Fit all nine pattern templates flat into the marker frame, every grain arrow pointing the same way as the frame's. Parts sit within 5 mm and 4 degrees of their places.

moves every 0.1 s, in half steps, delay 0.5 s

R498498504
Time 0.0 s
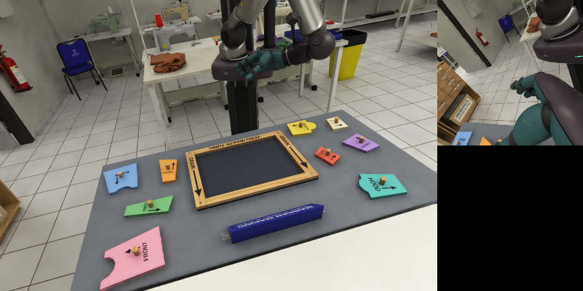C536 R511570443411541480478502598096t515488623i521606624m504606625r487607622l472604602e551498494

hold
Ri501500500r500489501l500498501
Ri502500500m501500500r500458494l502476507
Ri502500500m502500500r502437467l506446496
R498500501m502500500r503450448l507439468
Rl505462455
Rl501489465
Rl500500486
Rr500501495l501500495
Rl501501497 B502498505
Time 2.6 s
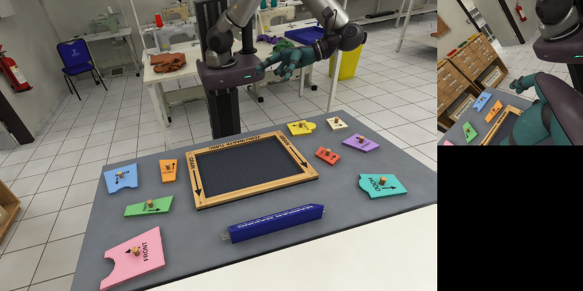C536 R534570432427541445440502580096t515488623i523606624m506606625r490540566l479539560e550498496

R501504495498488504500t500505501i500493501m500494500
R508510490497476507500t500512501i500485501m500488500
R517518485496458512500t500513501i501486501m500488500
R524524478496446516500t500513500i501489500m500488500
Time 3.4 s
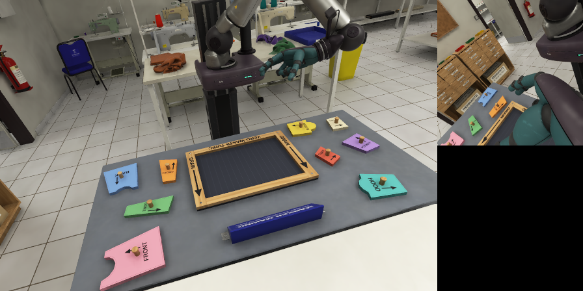C536 R536571431432539438433501574085t515496624i523594626m506598625r490540566l479539560e551498498

R554528486507432526500t500510500i500487500m500488500
R559526490507434526500t500509500i500494500m500489500
R562526495509434527500t500508500i500495500m500495500
R564526498510436529500t500503500m500496500
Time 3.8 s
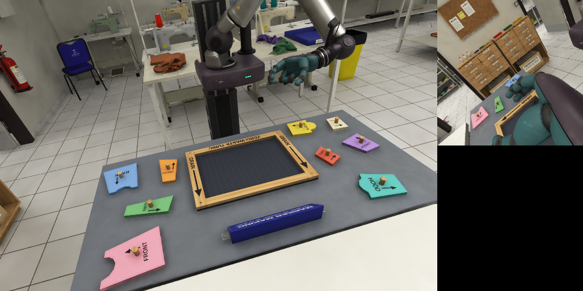C536 R543575425455530416411492544055t515512624i524580626m506583625r490540566l479539560e554500503

R566526504511436530500t500499500m500499500
R568526508511436530500t500505499i499496499m500496499r500500499l500500499
R569526514514436531500t500502500i500500499m500499500r500499500e502500529
R570526519514438531500i500501500
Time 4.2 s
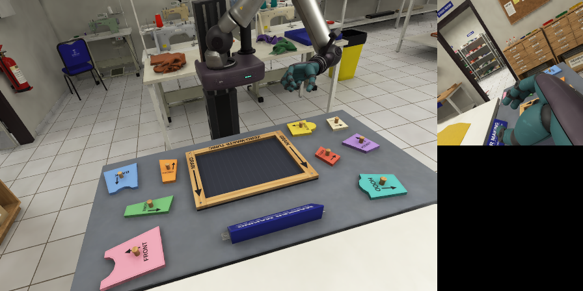C536 R554580421488529405403476505029t515524624i524568626m506568626r490540566l479539560e557502509

R568524524514438534500
R566524528512440535500
R565526533513440537500r500501500
R562526537513440537500
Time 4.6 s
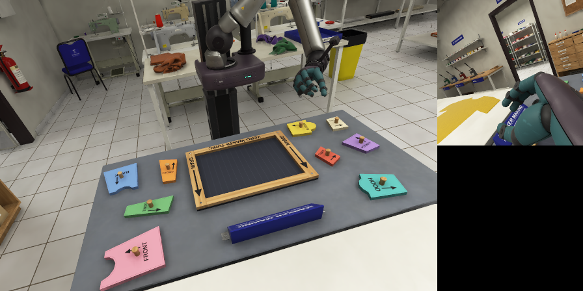C536 R568585421519537409415460466022t515528624i523564625m506565625r490540566l479539560e558503514

R558526542513440537500
R556526546511440538500
R552528551511440538500
R548530553509442539500
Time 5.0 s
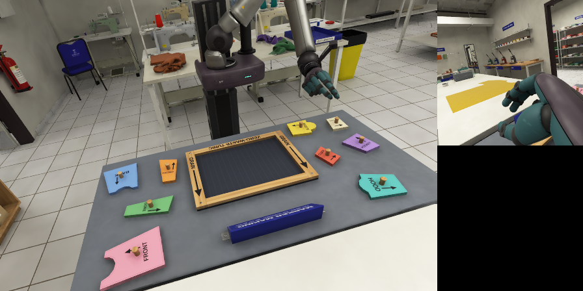C536 R581591426541551424443449435023t515528624i524566626m506565625r490540566l479539559e557502517

R543532556508442540500
R540532558509442541500
R535534561507440542500e478482487
R530534561506440541500
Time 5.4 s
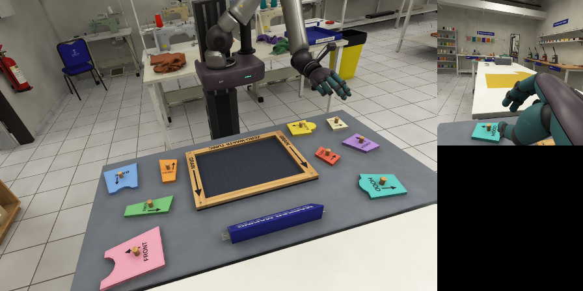C536 R593596434551567446483447417023t515528624i524566626m506565625r490540566l479539559e554498517

R524538563503442540500
R520540563503442540500
R514546562502442541500
R511550561502442541500
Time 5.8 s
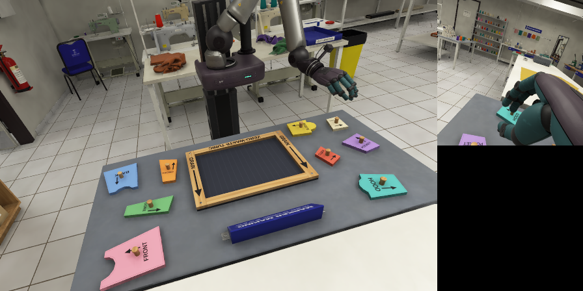C536 R601603444548582468525452416023t515528624i524566626m506565625r490540566l479539559e551495515

R506558560499442540500
R501564556498444539500
R498566543497456530500
R497560530499468522500
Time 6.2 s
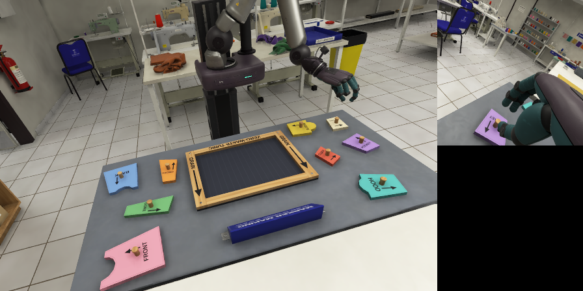C536 R605611456534593485564466431023t515528624i524566626m506565625r490540566l479539559e548493511

R495542519500482512500
hold
hold
hold
